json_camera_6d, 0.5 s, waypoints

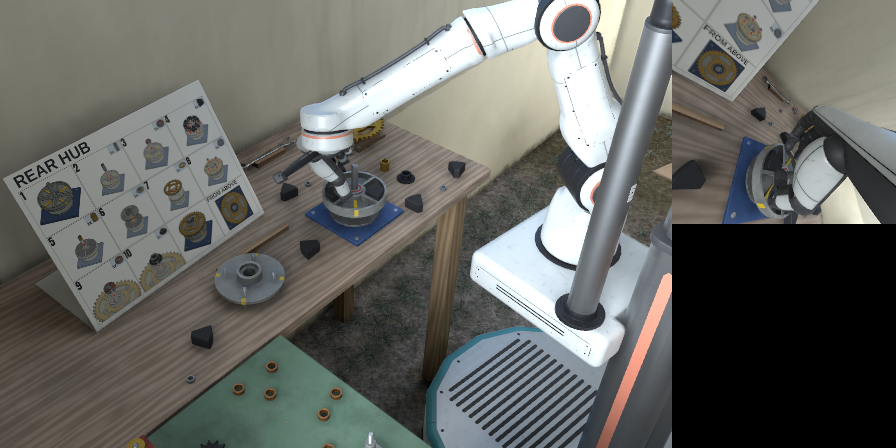R 0 -82 1454, 34 59 73, -41 -61 68, 22, tips 24 36 155, 24 97 157, 9 62 105, -14 57 94, -30 55 84. Base. Camera 957, -1 -77 -64
{"arm": {"position": [0.000, -0.082, 1.454], "rotation": [-0.845, 0.533, -0.034, -0.409, -0.605, 0.683], "gripper": 0.022, "thumb": [0.024, 0.036, 0.155], "index": [0.024, 0.097, 0.157], "middle": [0.009, 0.062, 0.105], "ring": [-0.014, 0.057, 0.094], "little": [-0.030, 0.055, 0.084]}, "base": [0.000, 0.000, 0.000]}

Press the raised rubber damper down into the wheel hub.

{"arm": {"position": [0.000, -0.072, 1.463], "rotation": [-0.845, 0.534, -0.034, -0.409, -0.604, 0.683], "gripper": 0.022, "thumb": [0.023, 0.036, 0.155], "index": [0.024, 0.097, 0.156], "middle": [0.009, 0.062, 0.105], "ring": [-0.014, 0.057, 0.093], "little": [-0.030, 0.056, 0.084]}, "base": [0.000, 0.000, 0.000]}
